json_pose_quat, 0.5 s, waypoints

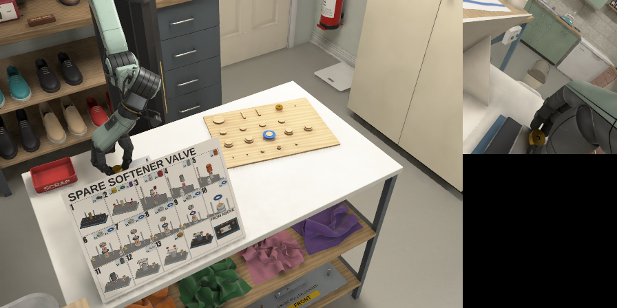R 666 273 155, 1 1 -100, 63 -78 0, 23, tips 19 35 149, 31 76 150, 8 77 150, -13 49 80. Base. Camera 1536 791 1042, -73 -16 -66, -20 98 -1
{"arm": {"position": [0.666, 0.273, 0.155], "rotation": [0.003, -0.943, -0.333, -0.005], "gripper": 0.023, "thumb": [0.019, 0.035, 0.149], "index": [0.031, 0.076, 0.150], "middle": [0.008, 0.077, 0.150], "ring": [-0.013, 0.049, 0.080]}, "base": [0.000, 0.000, 0.000]}

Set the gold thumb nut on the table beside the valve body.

{"arm": {"position": [0.665, 0.272, 0.156], "rotation": [0.001, -0.818, -0.575, 0.000], "gripper": 0.004, "thumb": [0.021, 0.053, 0.143], "index": [0.029, 0.066, 0.147], "middle": [0.008, 0.067, 0.146], "ring": [-0.013, 0.049, 0.076]}}
